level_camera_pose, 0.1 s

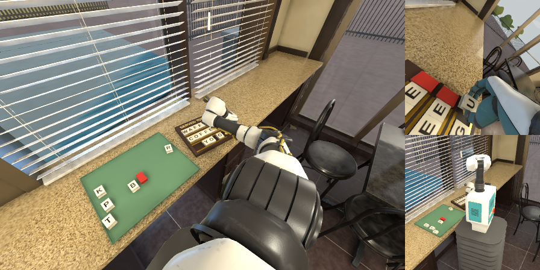R 139 615 657, 0 100 0, 83 0 56, 29, tips 14 25 124, 24 69 125, 6 69 125, -10 43 56, -22 42 51. Base. Head -56 46. Camera 676, 0 72 69, 100 0 0
R535654414500600500583500556029t500500500i500500500m500500500r500500500l500500500 B500500500 E500500

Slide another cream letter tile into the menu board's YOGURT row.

R535654414500600500583500556014t501516496i499492498m500492497l501500500 B499500500 E501500
